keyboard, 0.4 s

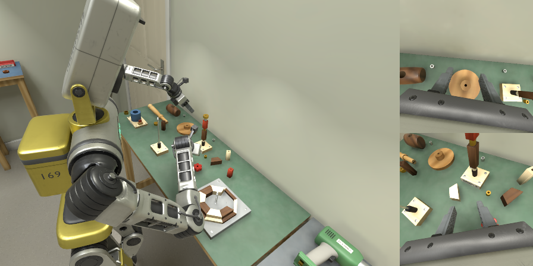R 2 706 824, 14 73 67, 98 0 -20, 46. L -17 646 1115, 54 79 29, 47 0 -88, 58. Base. Camera 780, 4 59 81, 100 -7 0

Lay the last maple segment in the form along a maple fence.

R> a19 f25 w61 i1
